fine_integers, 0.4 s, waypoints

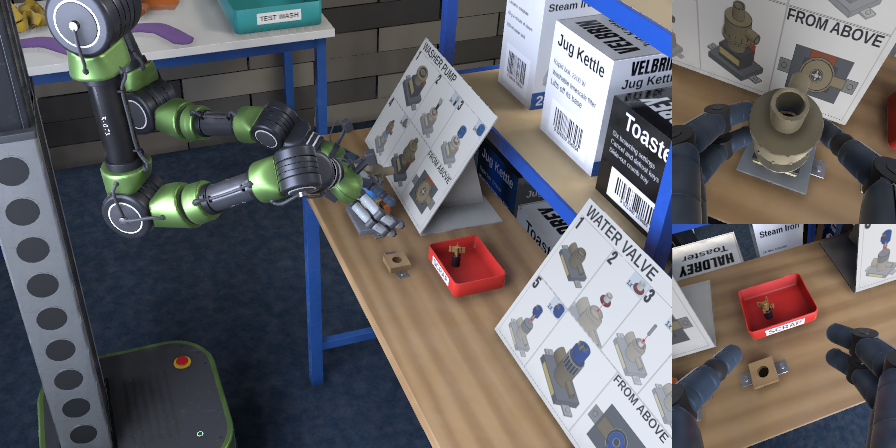R 549 -385 1011, 74 -21 -64, -28 -96 0, 70, tips 0 -44 145, 12 43 146, -12 43 147. L 577 -176 970, 77 18 -61, 23 -97 1, 48, tips 0 34 145, 12 -31 146, -12 -31 146. Base. Camera 54 -1584 1904, 25 78 -58, 95 -31 -1
54852,-38522,101142,27150,-3839,12665,6974,0,-4411,14503,1152,4269,14630,-1151,4276,14656,57747,-17563,97030,-27152,-3316,-13458,4787,0,3376,14513,1152,-3125,14577,-1152,-3116,14575,0,0,0

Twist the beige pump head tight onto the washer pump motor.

54851,-38515,101150,27151,-3839,12666,7029,0,-4438,14504,1151,4310,14615,-1151,4322,14641,57755,-17586,95853,-27145,-3309,-13544,3276,0,146,13481,1152,-567,13724,-1152,-541,13741,4,13,4
